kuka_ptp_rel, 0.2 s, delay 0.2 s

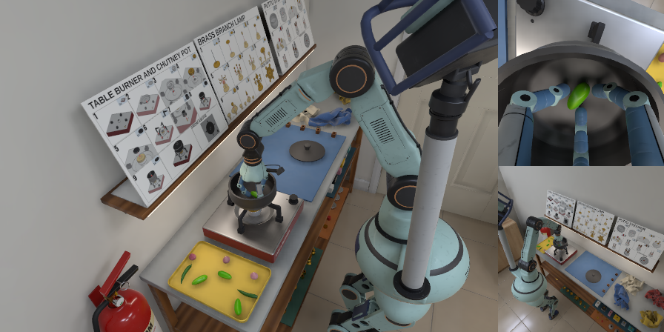R joints -11 19 109 -2 45 -65, 440 85 991, 0 0 -100, 23 97 0, 35, tips 0 -26 147, 22 13 146, -22 13 146. Torso joints 292. Base. Camera 23 810 1791, 40 -67 -62, -88 -47 -7

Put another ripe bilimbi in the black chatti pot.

PTP_REL {A1 -1.18, A2 -1.68, A3 -2.75, A4 -0.10, A5 4.37, A6 -0.87}
GRIP(36.8)
SET_thumb({thumb_x 0.0, thumb_y -1.0, thumb_z -0.1})
SET_middle({middle_x -0.8, middle_y 0.7, middle_z 0.9})
